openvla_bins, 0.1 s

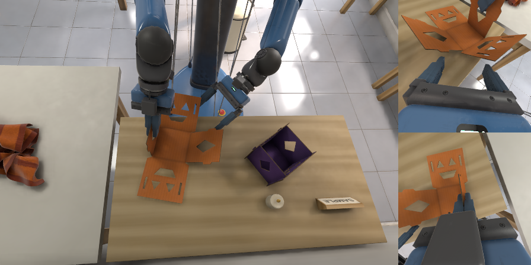R -126 -6 575, -15 78 60, -98 -18 -1, 6. L 32 -56 660, -71 64 29, -58 -77 27, 90. Base. Camera 620, 8 -38 -92

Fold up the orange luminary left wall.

128 128 128 128 128 128 0 126 134 125 128 128 128 244 128 128 128
